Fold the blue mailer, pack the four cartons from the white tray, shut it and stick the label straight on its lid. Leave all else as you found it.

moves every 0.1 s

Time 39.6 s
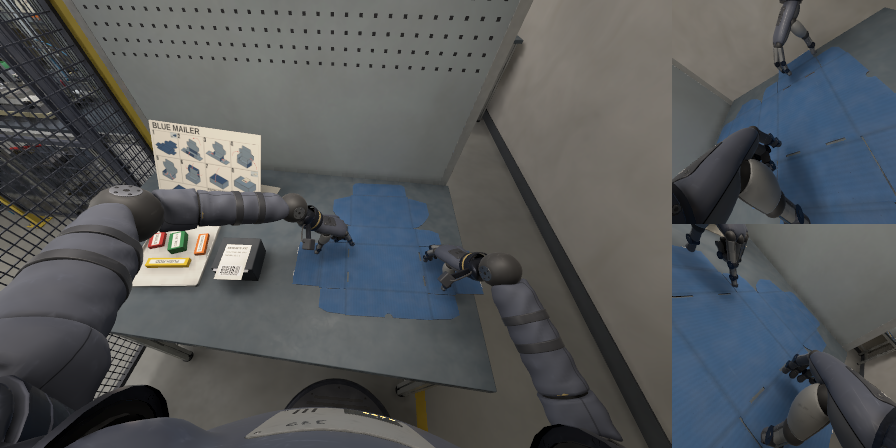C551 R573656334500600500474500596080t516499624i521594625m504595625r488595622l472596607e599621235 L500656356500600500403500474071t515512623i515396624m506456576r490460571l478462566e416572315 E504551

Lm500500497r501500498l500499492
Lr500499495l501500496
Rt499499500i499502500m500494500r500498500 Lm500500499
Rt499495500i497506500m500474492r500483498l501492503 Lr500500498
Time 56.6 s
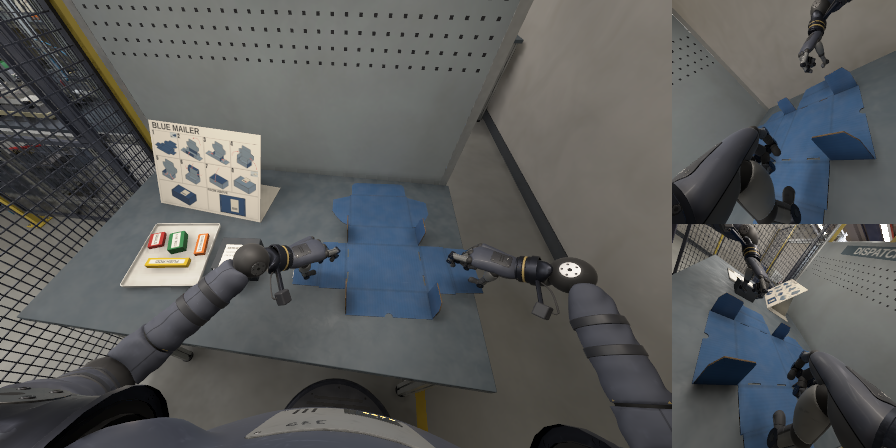C551 R587647330476595518423470556029t516517607i516578607m506543574r490540566l479539559e613610230 L489648335525596515418529452029t516483607i516422608m506457575r490460566l479461560e402618260 E504551

R541522530495499494500 L462522535496502505500e490486521
R538525529497500495500t500499500 L465525534497500505500
R535525528497500495500 L468524532498500505500
R528521522498500496500 L474520525498500504500
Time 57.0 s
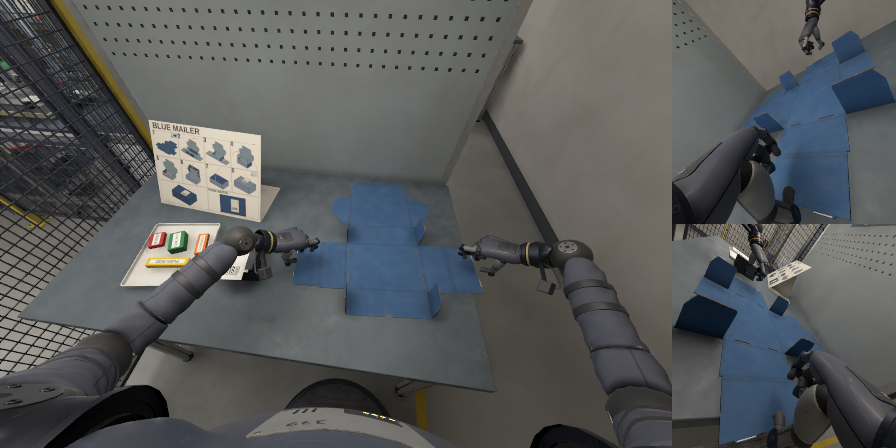C551 R604658343482598512420478556030t516516607i516578607m506543574r490540566l479539559e613608249 L474658350518598510415521451029t516483607i516422608m506457575r490460566l479461560e400613269 E504551

R520514516499501497500 L481514518499500503500
R510507508499501498500 L490507508
hold
R501500499500500499500 L500500499
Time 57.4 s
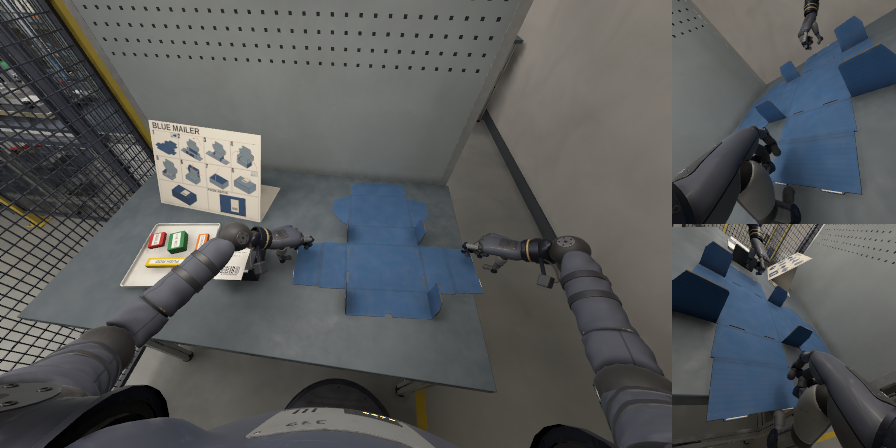C551 R608661346484598511420480557030t516516607i516578607m506543574r490540566l479539559e612607257 L471661353517598510415519451029t516483607i516422608m506457575r490460566l479461560e400612271 E504551

hold
R500501500 L501501501
R500507501 L500508501
R500513502 L500514500500499500500
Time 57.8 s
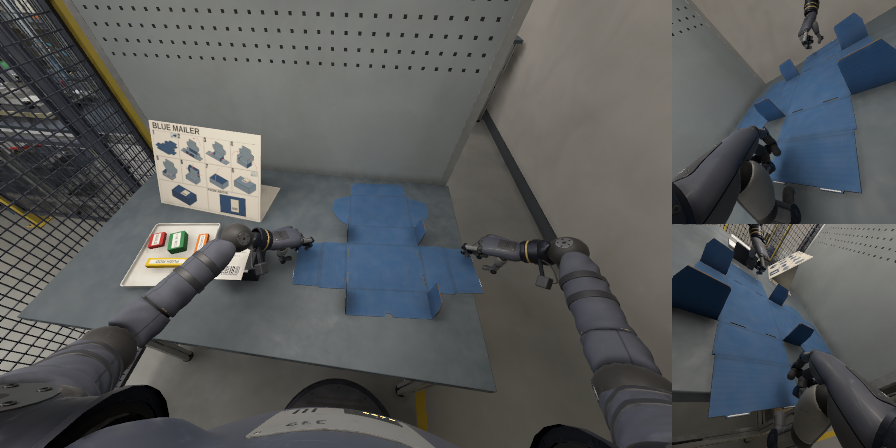C551 R608663346484598511420481557030t516516607i516578607m506543574r490540566l479539559e612607257 L471664353516598510415519451029t516483607i516422608m506457575r490460566l479461560e401613271 E504551

R500516502 L500516499
R499516500 L501515499
R496510500 L504509500
R493503500 L507504500t500501500
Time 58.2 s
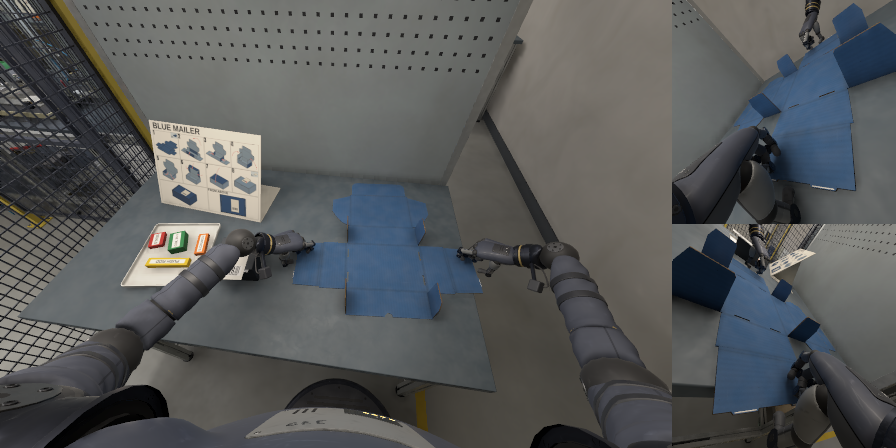C551 R607668347484598511420481557030t516516607i516578607m506543574r490540566l479539559e609608259 L472668353516598510415519450029t515483607i516422608m506457575r490460566l479461560e403614271 E504551

R492501501 L508504499
R493501501 L508504499
R494500501 L507504499
R495500501 L507503498t502501500
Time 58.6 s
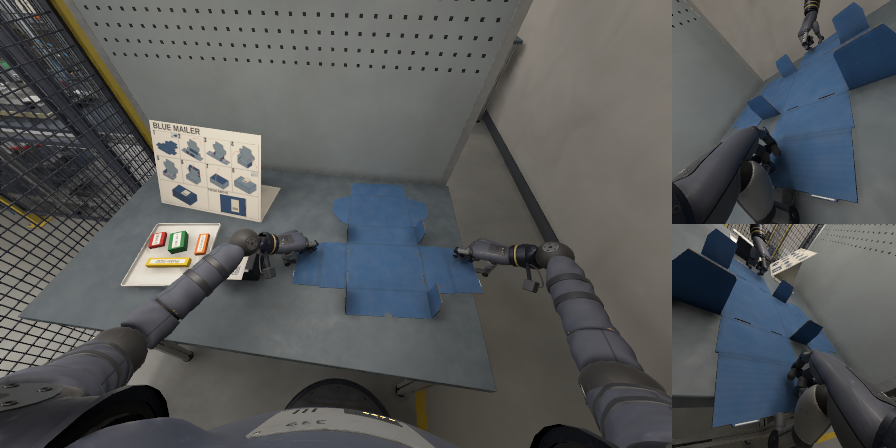C551 R604668347485598511420481557031t514515607i516578607m506543574r490540566l479539559e609609259 L474668354515598510415518450030t514485607i516422608m506457575r490460566l479461560e404615272 E504551

R495497501 L507500498t503500500
R495493501t502502499 L506496499t504500500
R496490501t503503499 L506492499t505499500
R495489500t504503499 L506489499t505498499
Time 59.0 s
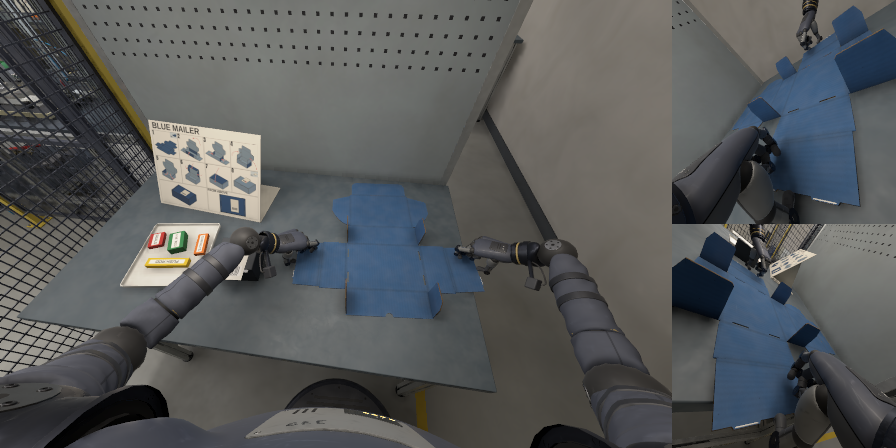C551 R604665347485598511420481557031t513514608i516578607m506543574r490540566l479539559e610609257 L474666353516598510415518451033t514487608i516422608m506457575r490460566l479461560e404614272 E504551

R494487500502500504500t505504498 L506486498502500496500t506496499
R493485499505500507500 L507483498504500492500t506496498
R492484499507500510500 L509482498505500488500t506495498
R490483499508500513500t505502499 L511481497507500486500t506495497
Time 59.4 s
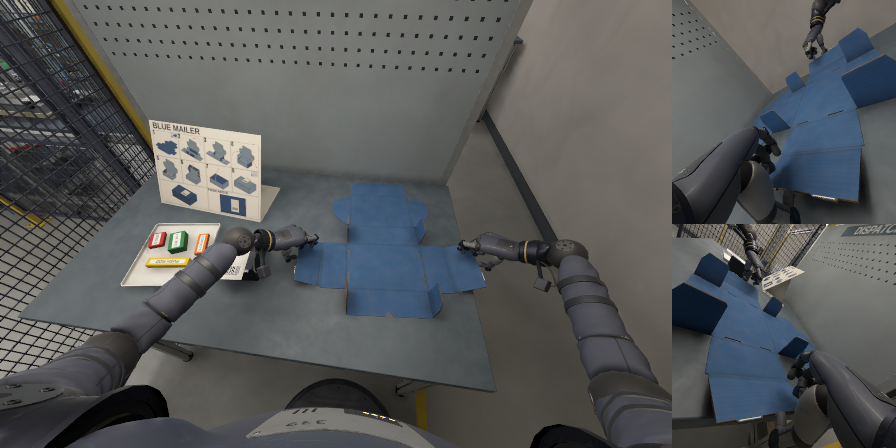C551 R603657347475595519423468555029t514517607i516578607m506543574r490540566l479539559e611609255 L476658353527595516418532453032t515486607i516422608m506457575r490460566l479461560e402614270 E504551

R488484499510500515500t505502499 L513482496508500484500t506495498
R487485499510500515500t505501499 L515483496508500484500t505496498
R486487499509500514500 L517486497508499485500
R487487500509500513500 L516487499508499486500t501500500
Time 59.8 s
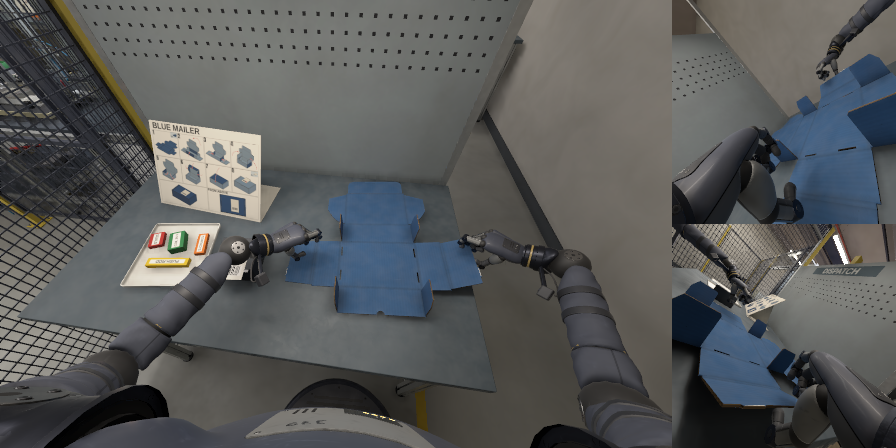C551 R596650347456584532432445548027t519518606i516578607m506543574r490540566l479539559e607613251 L482650352547584528428555458027t520481606i516422608m506457575r490460566l479461560e403617263 E504551

R486488499508500511500t499499500 L514487498507499488500t497503501
R484491499506500509500t497498501 L514491498505499490500t496503501
R485499502 L514500500503500495500
R487507504 L513507503500500500500
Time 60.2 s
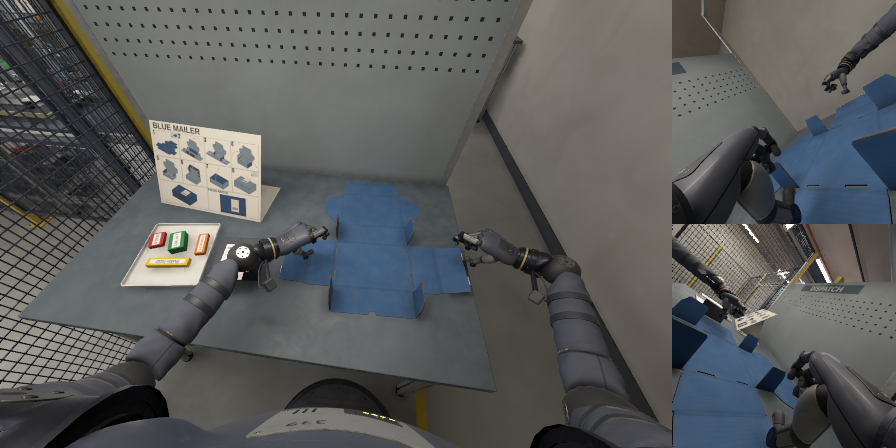C551 R590648348447576538438435544029t517517607i516578607m506543574r490540566l479539559e603616251 L489648352556576533434565462029t516483607i516422608m506457575r490460566l479461560e410622259 E504551

R490510504499500499500t499499500 L511509503499500502500
R492507502499500498500 L509506501499500502500
R492498500498500497500 L508499499498500503500
R491490500497500496500 L508490499498500504500
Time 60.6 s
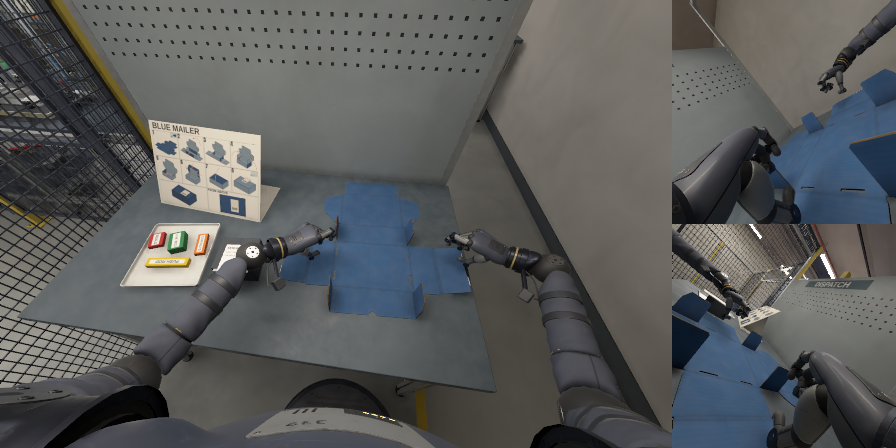C551 R586649348450579535435439546030t516516607i516578607m506543574r490540566l479539559e601617250 L493649353553579531432561460029t516483607i516422608m506457575r490460566l479461560e411622262 E504551

R488484501496501495500 L512484499497499506500
R482482502495502493500 L518483500495499507500
R477483503495502492500 L523482501495498508500
R473485503494502492500 L527484500494497509500
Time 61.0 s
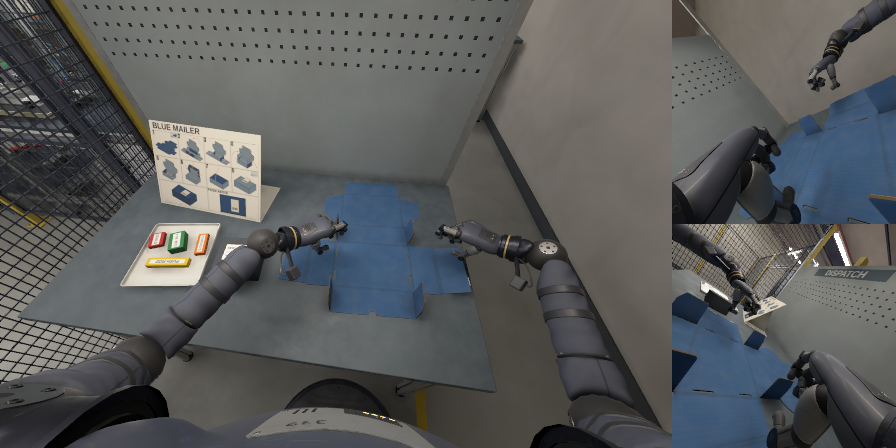C551 R577642349460587530430450552030t516516607i516578607m506543574r490540566l479539559e604616247 L501642353543587526426550454029t516484607i516422608m506457575r490460566l479461560e411620269 E504551

R471488503493504491500 L529488500494496510500
R470492503493504491500 L531492500494496510500
R469496503494503493500 L531496500494496509500
R471498503495503494500 L528499500495497507500
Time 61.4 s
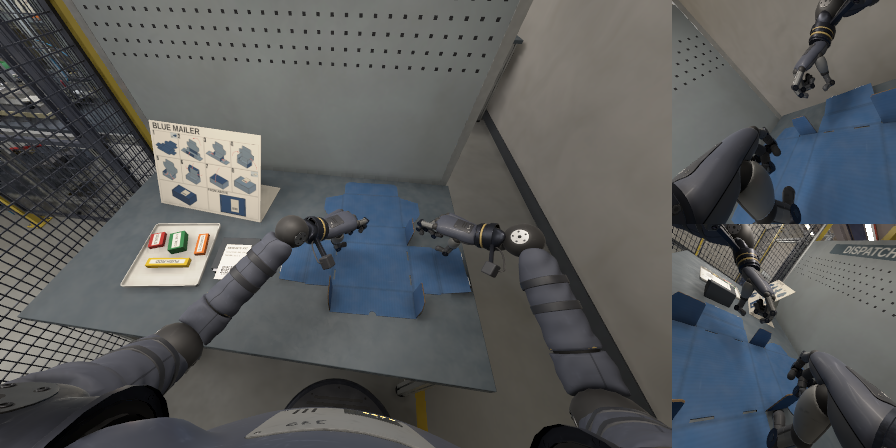C551 R564639350473594523428465560030t516516607i516578607m506543574r490540566l479539559e605615249 L514639352529594520423535446029t516484607i516422608m506457575r490460566l479461560e425622276 E504551

R482499502497502496500 L517500500498499504500
L505500500
L501499499500500500500
L500499499
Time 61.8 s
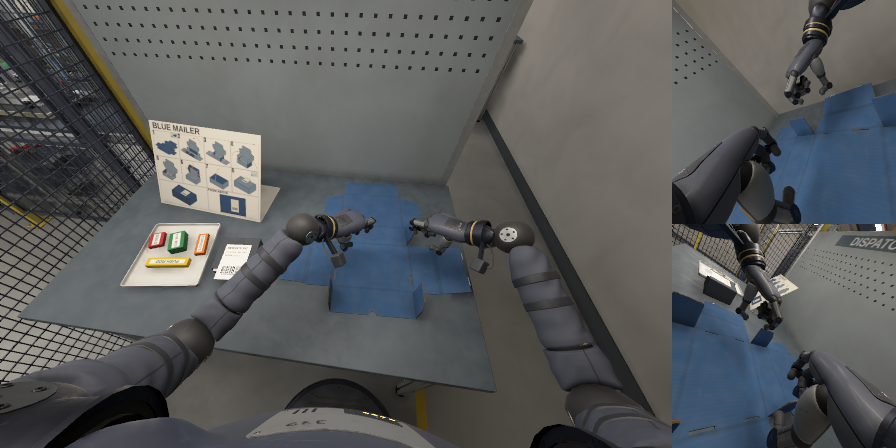C551 R562639350476595521428468561030t516516607i516578607m506543574r490540566l479539559e604616251 L517639352527595519423532445029t516484607i516422608m506457575r490460566l479461560e430622278 E504551

R502500499 L499499500
R509496499500499500500 L491496501500501500500
R518491499500498500500 L481492500500502500500
R526489498499497500500 L473489500499503501500
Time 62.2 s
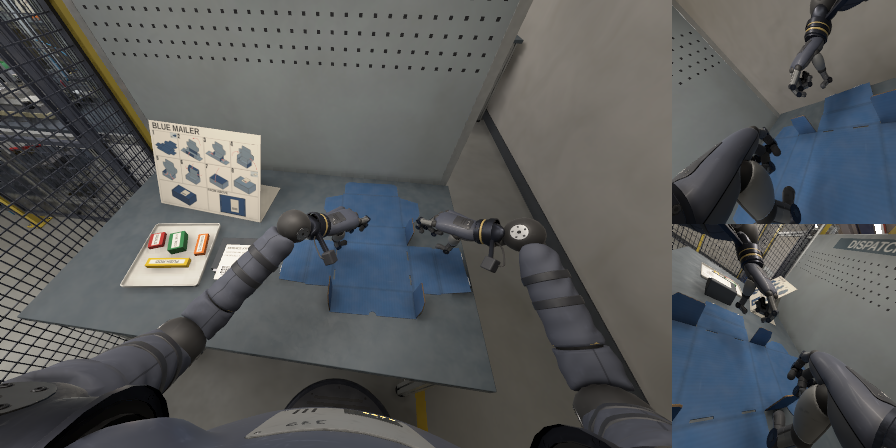C551 R567637350475595521427468560030t516516607i516578607m506543574r490540566l479539559e606614251 L511637352527595518422532447029t516484607i516422608m506457575r490460566l479461560e426621278 E504551

R529489497498496498500 L470488501499504502500
R525486498497495496500 L475487501497505504500
R518486499496495494500 L482486501496505506500
R510491500497497496500 L490490501
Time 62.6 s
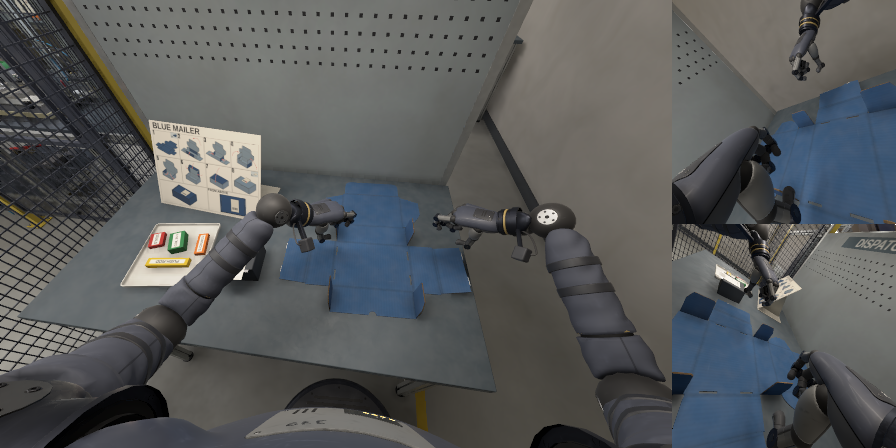C551 R577631349480597515421475556030t516516607i516578607m506543574r490540566l479539559e612608254 L501631353521597513417525451029t516484607i516422608m506457575r490460566l479461560e417616282 E504551

L497497500499501502500
hold
hold
R506506499499501499500 L488507502499500500500
